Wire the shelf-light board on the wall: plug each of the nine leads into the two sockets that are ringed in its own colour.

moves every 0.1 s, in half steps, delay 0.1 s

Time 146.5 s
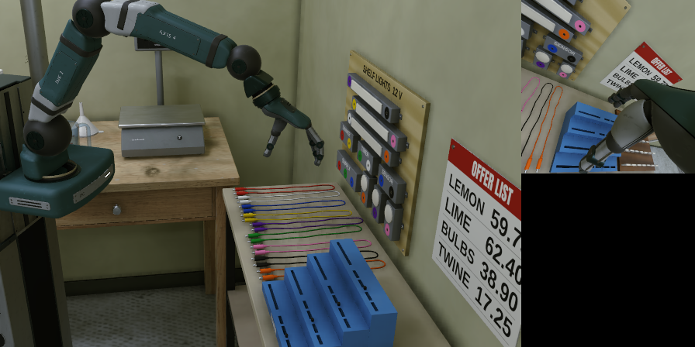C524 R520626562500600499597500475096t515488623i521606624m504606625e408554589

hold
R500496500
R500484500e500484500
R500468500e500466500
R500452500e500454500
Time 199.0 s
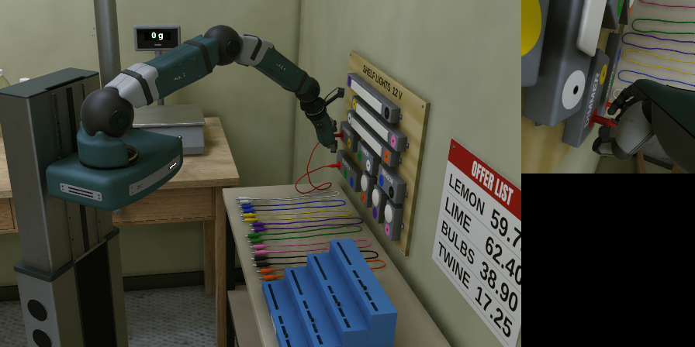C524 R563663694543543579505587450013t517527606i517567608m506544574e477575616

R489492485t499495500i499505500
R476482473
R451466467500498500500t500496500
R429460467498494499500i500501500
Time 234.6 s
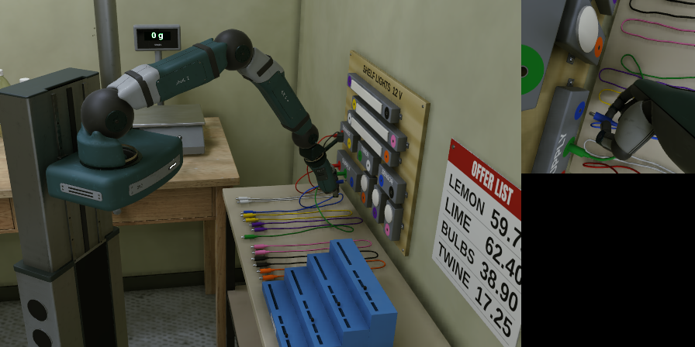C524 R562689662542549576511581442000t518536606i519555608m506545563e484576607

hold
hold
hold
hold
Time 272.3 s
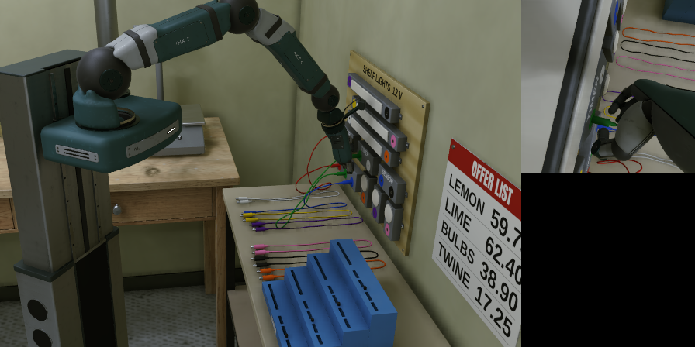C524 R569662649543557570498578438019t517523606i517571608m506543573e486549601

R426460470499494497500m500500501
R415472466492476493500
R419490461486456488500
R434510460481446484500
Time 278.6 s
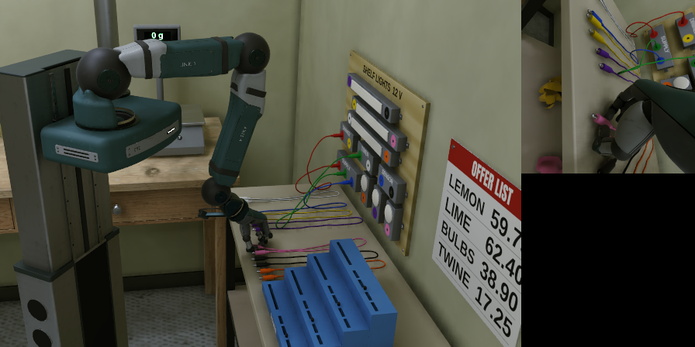C524 R504712601529593476563500578005t518529605i519553607m506544571e494576598

Rm500500497
Rt500502500i501495498m500500497
Rt500503500i501494497m500500497
Rt500504499i501493496m500500497
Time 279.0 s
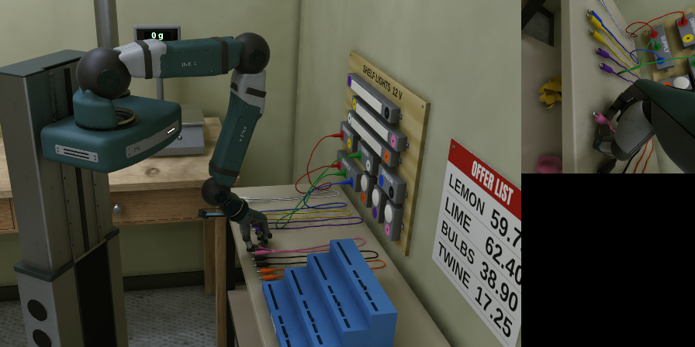C524 R504712601529593476563500578003t518530606i519553608m506544568e494576598

Rm500500497
Rm500500497
Ri502492495
Rm500501498
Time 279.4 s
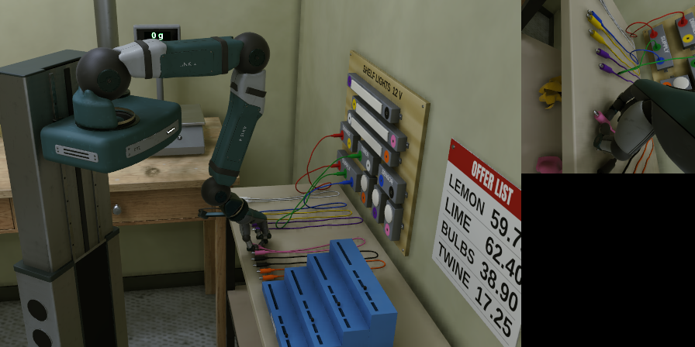C524 R504712601529593476563500578002t518531606i519553609m506544564e494576598

Ri502491494
Rt499503498
Rt499505498i500490494
R500488500502502501500i501490493
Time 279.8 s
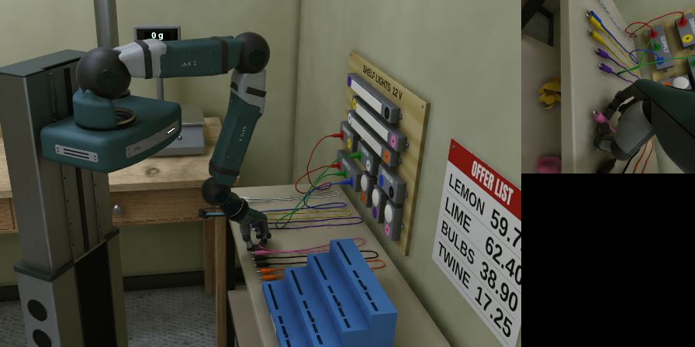C524 R505712601529593476563500578002t518532606i521553609m506545563e494576598

R500468500503504503500t500505497i500489493
R504464506510514506500
R506476513521528513500t499501498i502492494
R508490518529538518500t498499499i501493495
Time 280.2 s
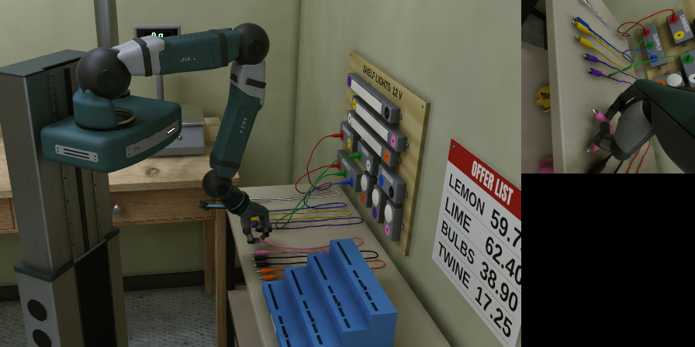C524 R505706603522596481571498571001t519533607i519554610m506545563e493570598

R511496522533544520500
R511500522533546520500i502493495
R511502522533546520500
R510502523533544520500
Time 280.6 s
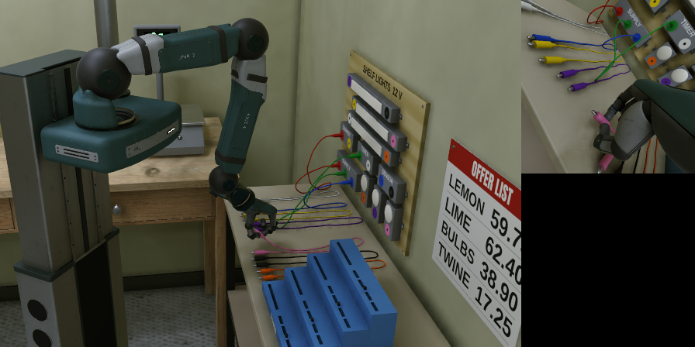C524 R506706608505600500590496544003t518531607i520553609m506545563e493568598

R508502523529542518500
R507512516523532513500
R503526508514520508500
R500528506516520504500
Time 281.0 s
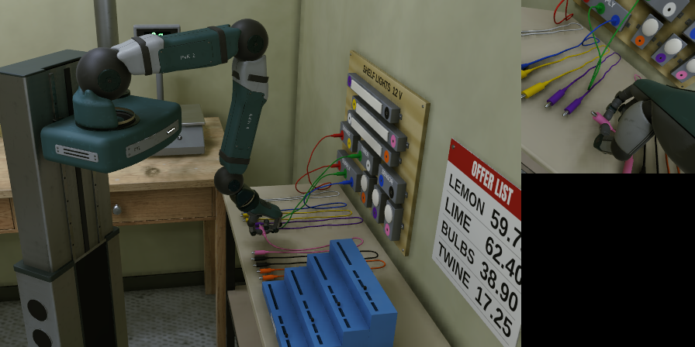C524 R507709612496599516598500522003t518531607i520553608m506545563e493570599

R501516509525530503500
R501510509534538501500
R501508509541540499500
R501508509545540496500t500501499
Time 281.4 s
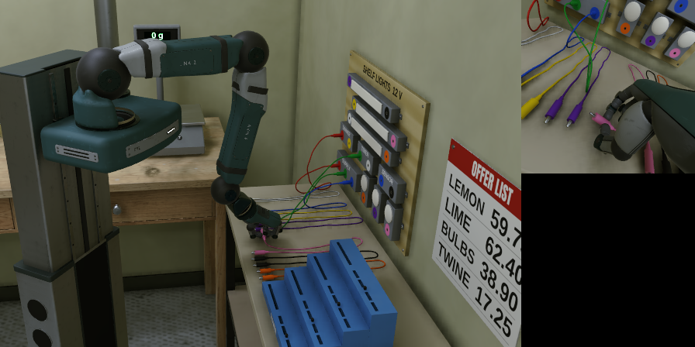C524 R508712615501592538600500497003t517531607i520552608m506545563e494578599

R503508508545538495500
R505508504543532494500
R505506504538526492500t501502498i500494496
R504504501527518492500t501502499i500494497
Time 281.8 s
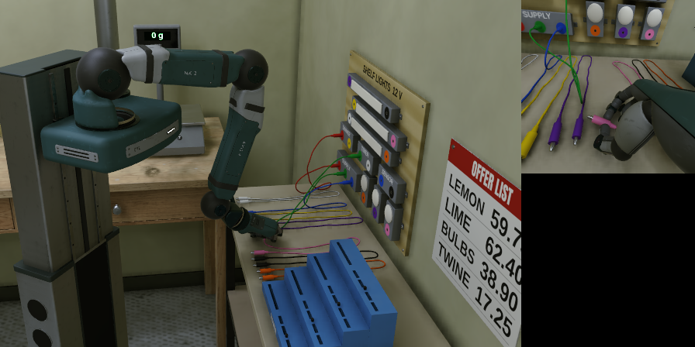C524 R509712617516577562597500474003t517530607i520552608m506545563e493589599

R502504501517510494500t501503498i500494496
Rt500504498i501493496
R500502500503502499500t500505498i502492495
Rt500505497i502491494
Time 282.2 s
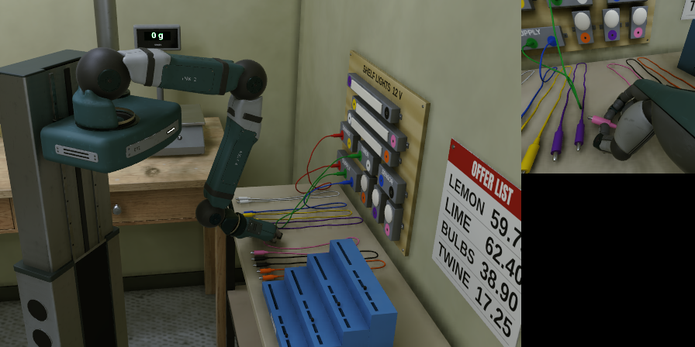C524 R509712617521571568595500469002t518531607i519552608m506545563e493593599

Rt500505497
hold
Rt500507495i503487491
Rt500514491i504481485m500500501
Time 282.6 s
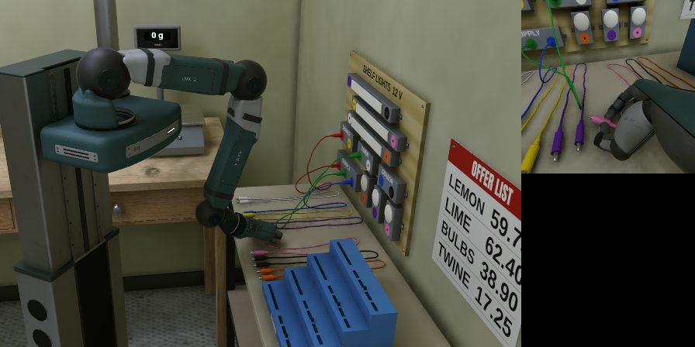C524 R509712617522570568595501469001t519533607i519553608m506545563e493593599

Rt501520487i506476480
Rt501520486i506476479
Rm500500499
hold
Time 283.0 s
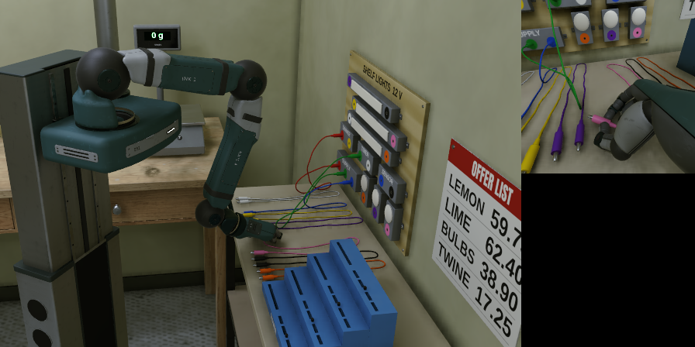C524 R509712617522570568595501469001t519533607i519553609m506545564e493593599

hold
R500478500
R503452497501502503500
R523436486506512511500t501518487i506477479
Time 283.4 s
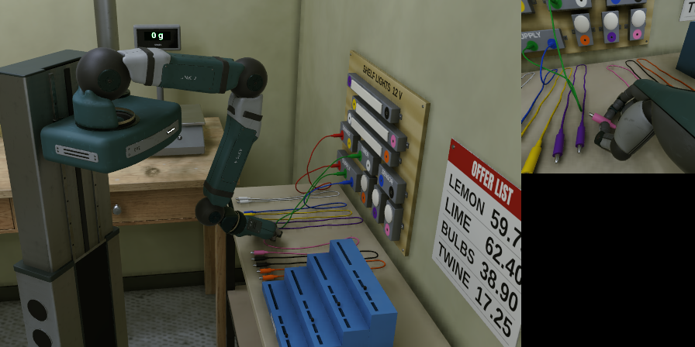C524 R510708617522570568595501469000t519534607i519553609m506545563e493588599

R546438471511524520500t500514490i505480483m500501499
R569452457517538528500t499509493i504483487m500501498
R584468446519546533500t499505495i504486489
R593474440522550537500t499507494i504485488m501500500
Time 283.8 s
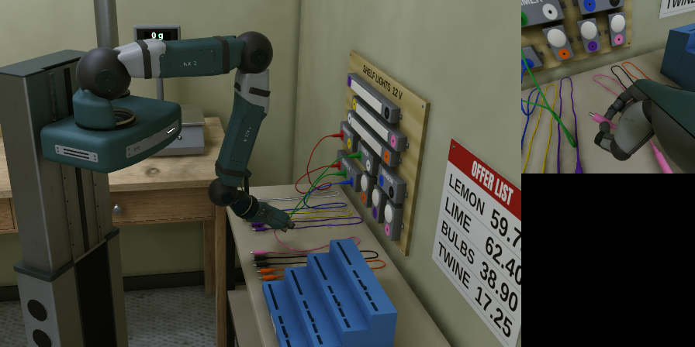C524 R522698610525567570583522448001t519534607i519553609m506546561e496571591

R596476437523552535500t499510493i504482487m500500501
R597474436521552534500t500512492i505481485
R598474434521552534500t500515490i505479483
R598474434519552533500t500517488i505477480
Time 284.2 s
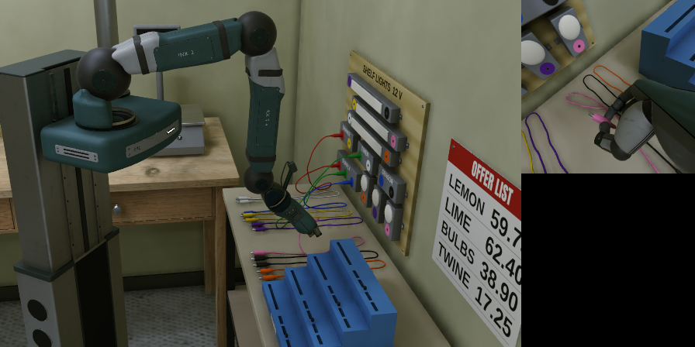C524 R543692598535563569550549429001t519533607i519553609m506546562e497559580

R597476436517552533500t500519486i506476478
R594482447515542528500
R590492465510532519500
R580504483504518510500i506476479
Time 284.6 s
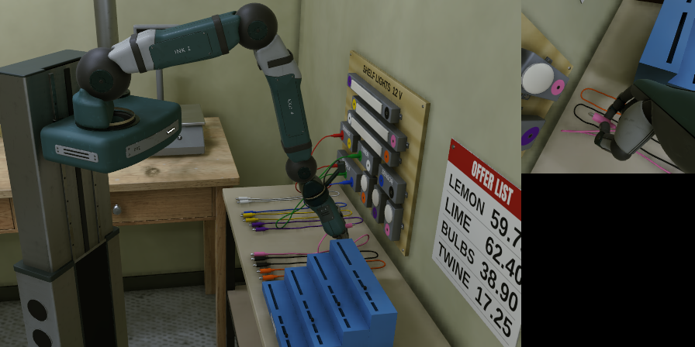C524 R563689588544564564516564425001t519534607i519553609m506546562e498557573

R569510495
R551510501
R533506503500500500500
R515504500t500517488i506477480
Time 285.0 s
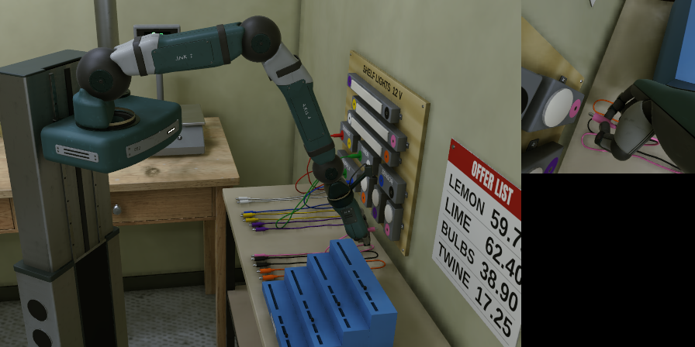C524 R574690588544564563513565425001t519534607i519553609m506546562e499564573

R504502500t499513490i505480483
Rt499509493i504482486m500500499
Rt498505495i503485489
hold
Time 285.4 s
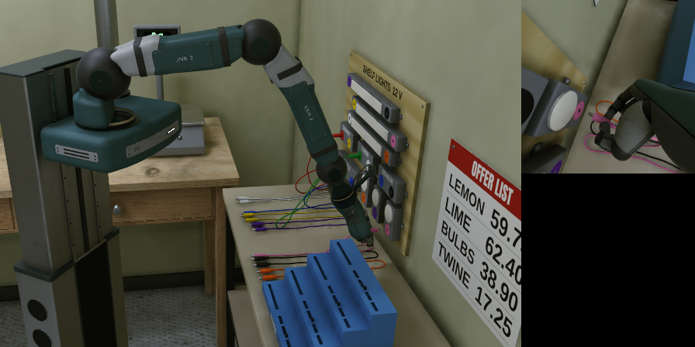C524 R575691588544564563513565425001t519534607i519553609m506546561e500564573

R507498499496494505500m500500501
R513498499493486508500
R515498500492486510500
R511500500494490509500
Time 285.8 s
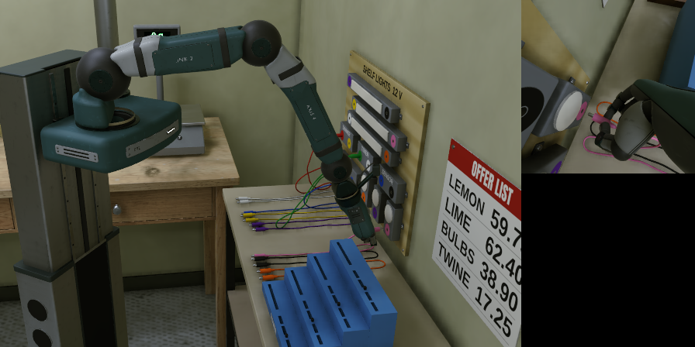C524 R577691588537568563515562423001t518533607i519553609m506546562e500565572

R511500500496494505500
R510500502
R510500502
R510500502
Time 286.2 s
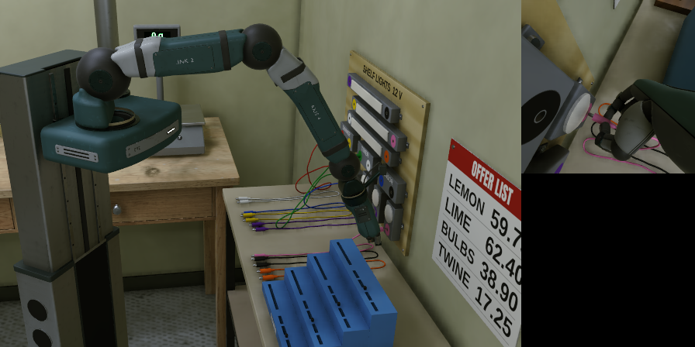C524 R579691588533570563516562423001t518533607i519553609m506546562e500567572

R510500502
R508498501
R509496499t500508494i503483487
R508494497t500511493i504481485
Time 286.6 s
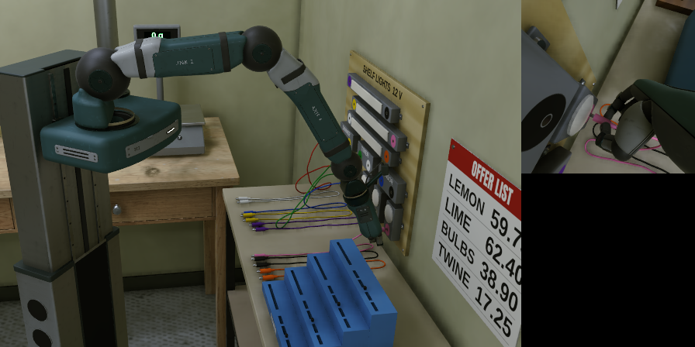C524 R579691588533570563516562423001t517533607i519554609m506546562e500568572

R508492497t501513491i504479483
R505492498t501516489i505478480
Rt502518488i506476478
R501498503t502519487i506475477
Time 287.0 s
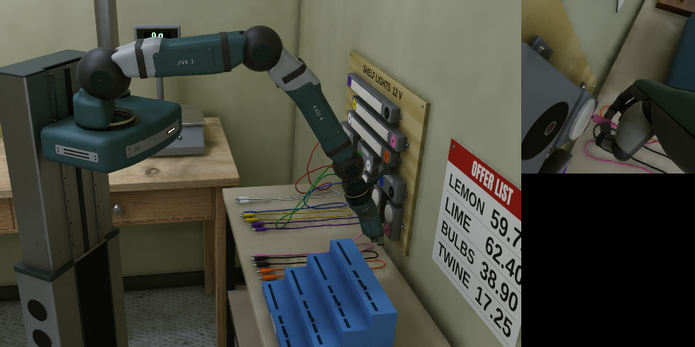C524 R580690588533570563516562423001t517534607i519554609m506546562e500568572

hold
hold
hold
hold
R503498503
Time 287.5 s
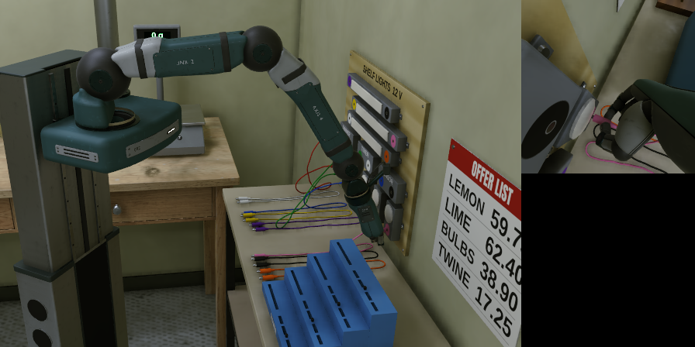C524 R580690588533570563516562423001t517534607i519554609m506546562e500568572

R505498504
R509498506
R510498506
R513496505
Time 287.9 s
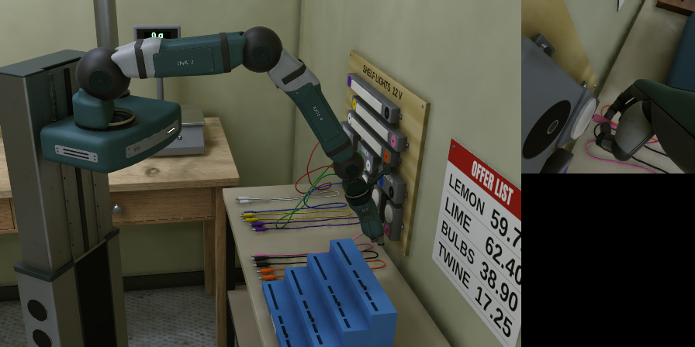C524 R581691588533570563515562423001t517534607i519554609m506546562e500568572

R515496506
R515496506
R515496506
R517496505
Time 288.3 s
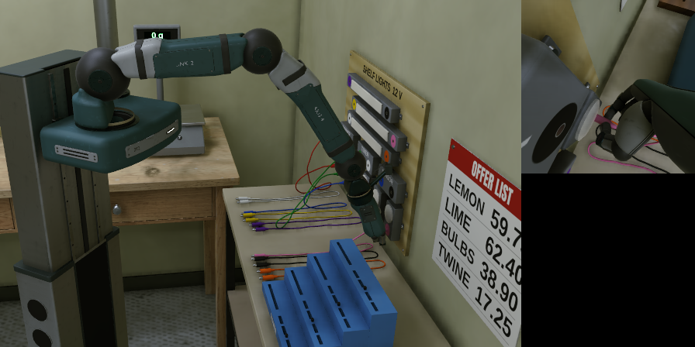C524 R581691589533570563515562423001t517534607i519554609m506546562e500569572

R519496506
Rt504520485i506476479
hold
hold
R504498501t502511494i503486491
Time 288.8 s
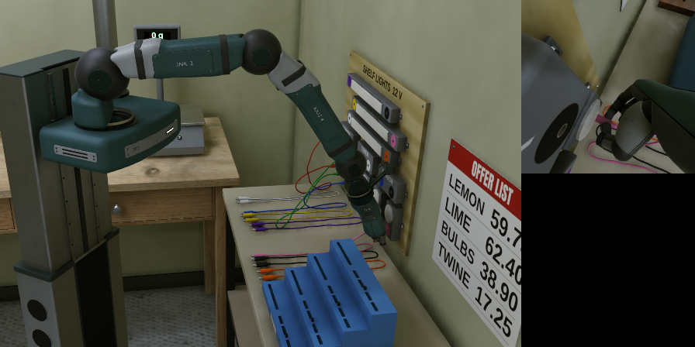C524 R582690589533570563515562423001t517534607i519554609m506546562e500570572

R492498499500500500500t500499500i500499500
R490500498t500497500i500502500
Rt499495500i500504500
Rt499491499i499513498m500499503
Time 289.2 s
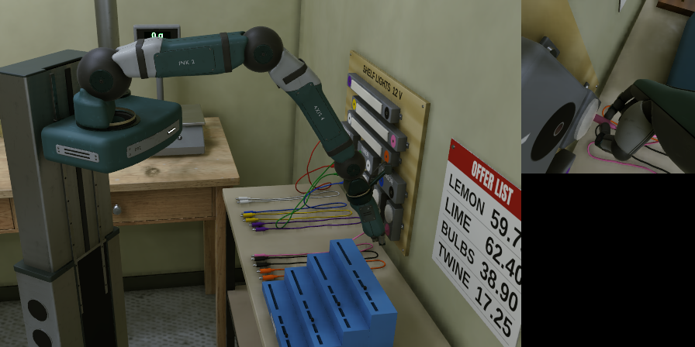C524 R581690588533570563515562423005t517531607i518556610m506546562e500568572

Rt499490501i498514498m500498507
Rt500497499i499509498m500498507
Rt501502500i500502500m500499507
R499496497t501501499i500501500m500500506
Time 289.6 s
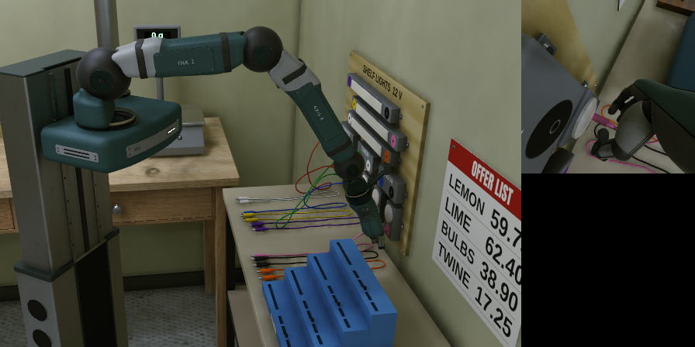C524 R580690588533570563515562423016t517525607i517568608m506543570e500568572

R491484490500502500500
R481468482500504500500
R467444480
R454424481500502500500
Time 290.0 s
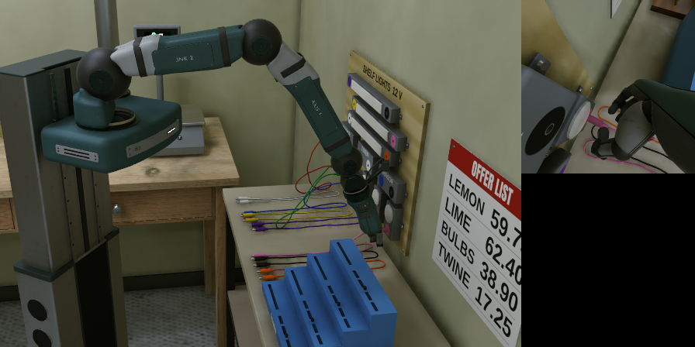C524 R577684585534570562514562423017t517525606i517569608m506544574e499560571

R448412485
R444410490498496499500
R436416502493480497500
R431428515487464495500
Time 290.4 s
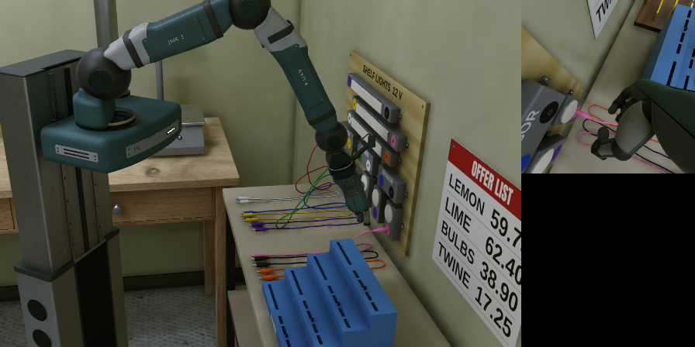C524 R565666583533571563519560422017t517525606i517569608m506544574e491540569

R435452528481450493500
R444474538478442491500
R451490543476438490500
R452492543477436488500
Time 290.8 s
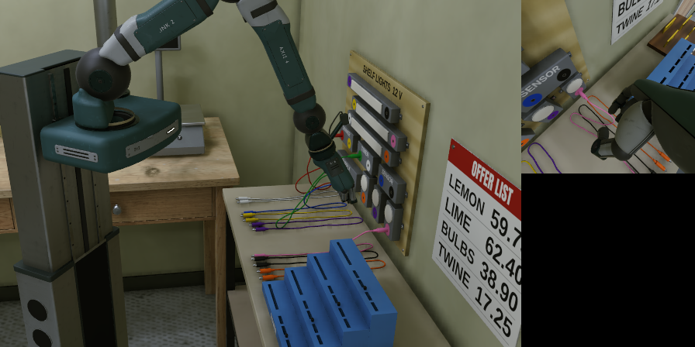C524 R552660589513578561552547428017t517525606i517569608m506544574e484530571

R452492543475438488500
R451496543476438486500
R452500543476438486500
R452506543476440486500
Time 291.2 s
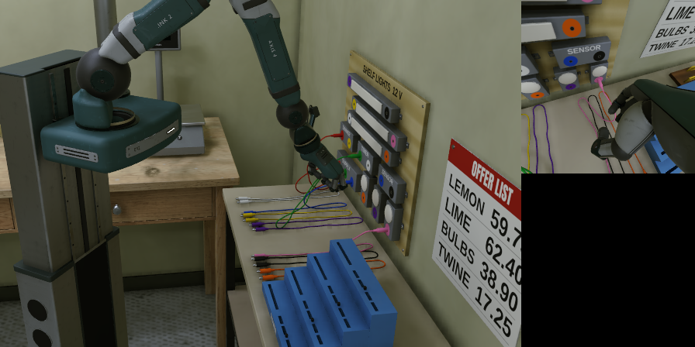C524 R542659597497588548583529452017t517525606i517569608m506544574e481526576

R452512543476440486500
R452516543474440485500
R452522543474440485500
R453528541474440485500
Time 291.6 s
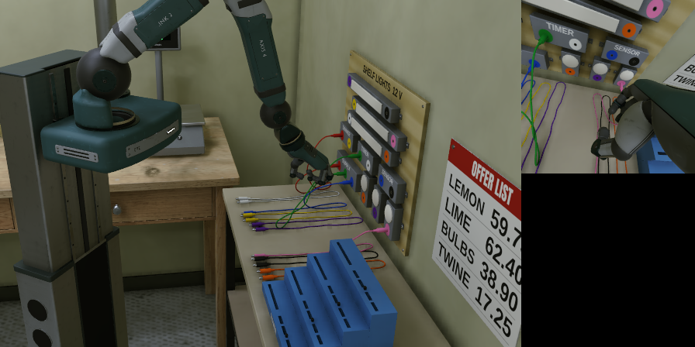C524 R532663604490596528598513488017t517525606i517569608m506544574e479527581

R453532541474440483500
R453536541475440481500
R452540543475440481500
R452546543475442481500
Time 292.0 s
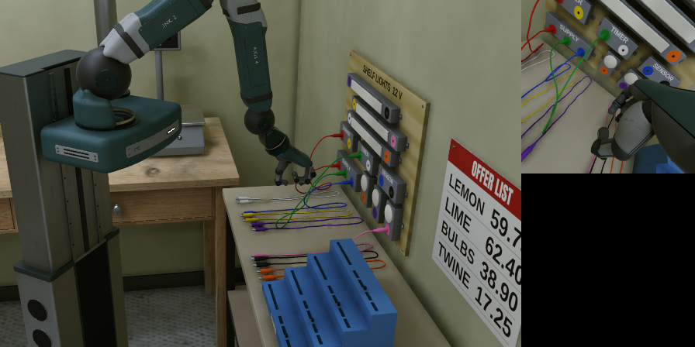C524 R522670611496600506596502529017t517525606i517569608m506544574e481531589

R453548541476442480500
R453550541474442479500
R451550541475442477500
R451550541475442477500
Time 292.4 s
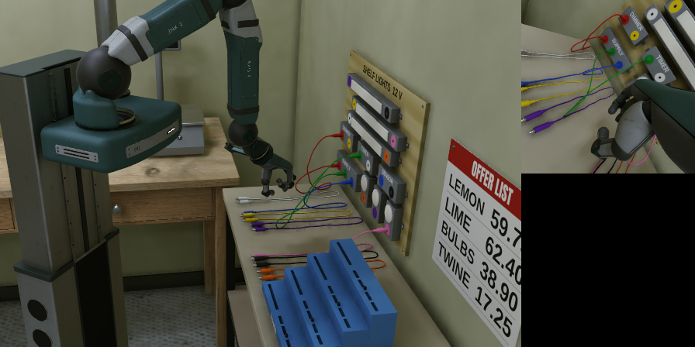C524 R514680619513599489575497566017t517525606i517569608m506544574e482541599

R455560538477444478500
R458572535479450478500
R471580523486468486500
R484578513494484493500
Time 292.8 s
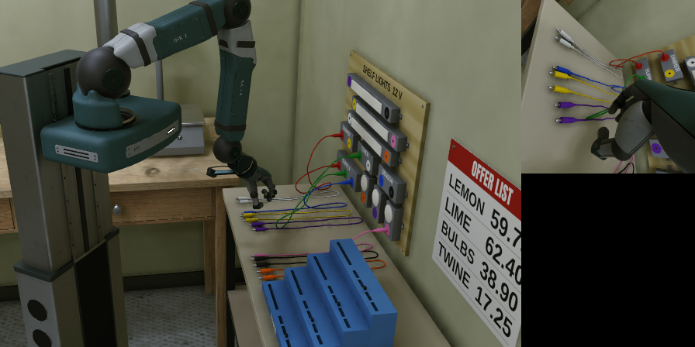C524 R507694625532593482549500587017t517525606i517569608m506544574e483556610

R495562507
R497542503
R497520501
hold
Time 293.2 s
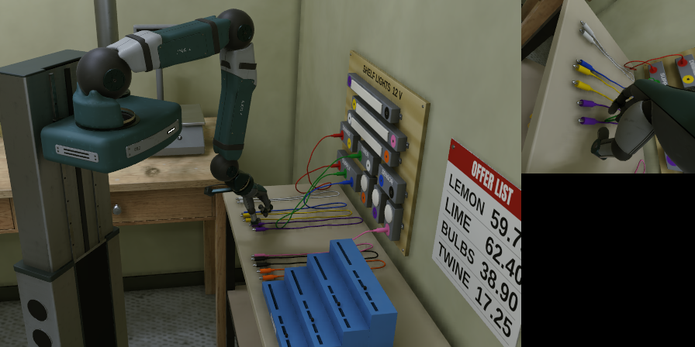C524 R506704625533593483547500588017t517525606i517569608m506544574e485566612

R500500500
hold
R500502500
R500516500
R500530500
R500534500
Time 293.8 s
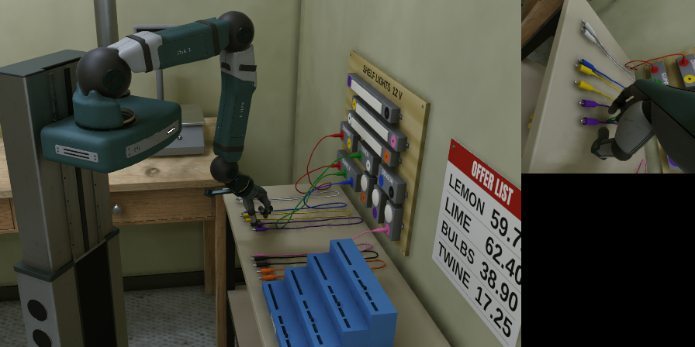C524 R506706626533593483547500588017t517525606i517569608m506544574e485569612

R500530500
R500520500
R500512500
R500506500
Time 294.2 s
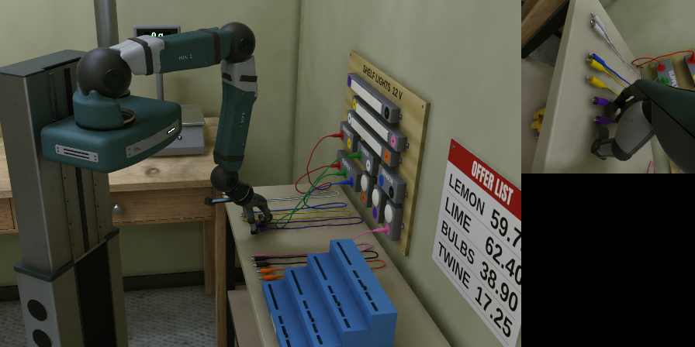C524 R506712626533593483547500588017t517525606i517569608m506544574e485574613

hold
hold
hold
Rt500505500i500495500
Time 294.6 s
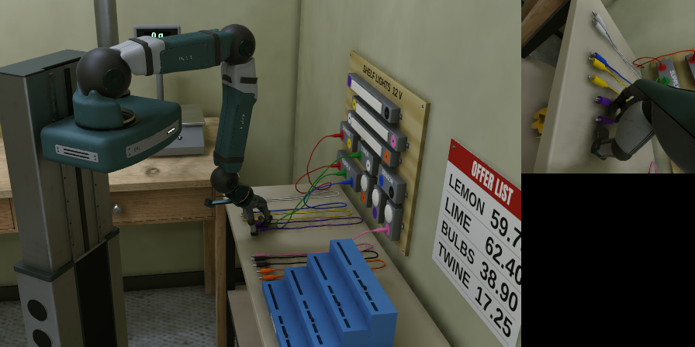C524 R506712626533593483547500588017t517525606i517569608m506544574e485574613

hold
Ri500495500
Ri501495500
Rt500501500i501495500
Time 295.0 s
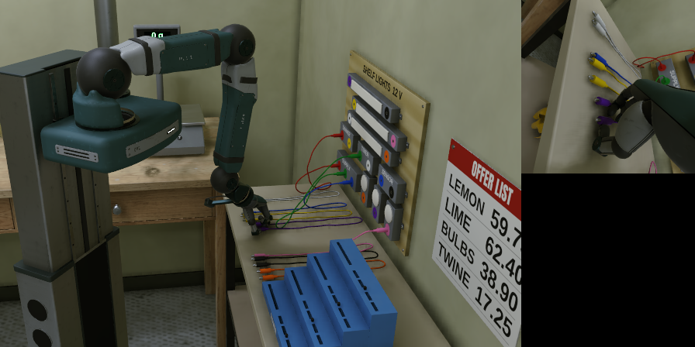C524 R506712626533593483547500588010t517529606i517564608m506544574e485574613

Rt500502500i501495500
Rt500503500i500495500
Rt500504500i500495500
Rt500504500i500499500
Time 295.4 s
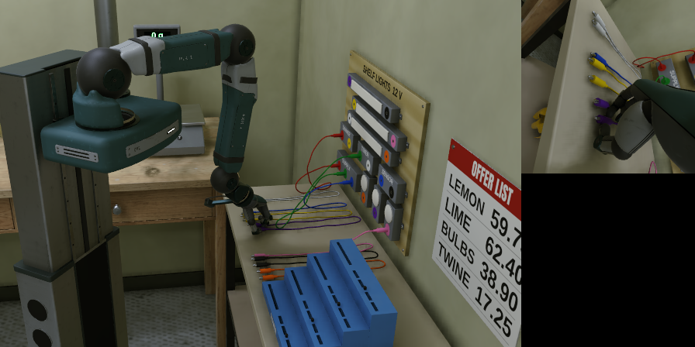C524 R506712626533593483547500588005t517531606i518559608m506544574e485574613

Rt501502499i501497498
Rt501505497i501493496m500500497
Rt501508496i502490495
Rt501508496i502490495m500500497
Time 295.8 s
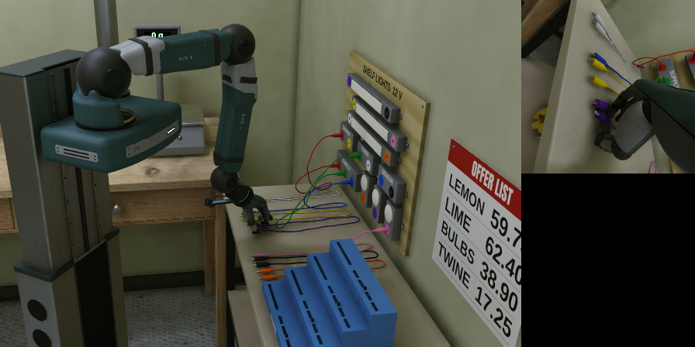C524 R506712626533593483547500588001t518534606i518557608m506544572e485574613

Rt501508497m500500497
Rm500500497
Rt500507497i501491495m500500497
Rt500504499i501494497m500500497
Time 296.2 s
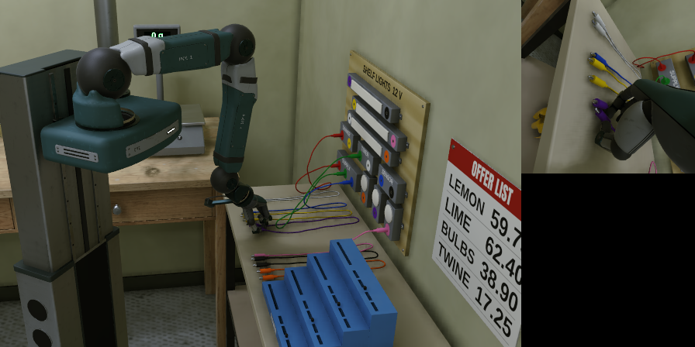C524 R506712626533593483547500588000t518535606i519557608m506544569e485574613

Ri501494497m500500497
Rm500500497
Rm500500497
hold
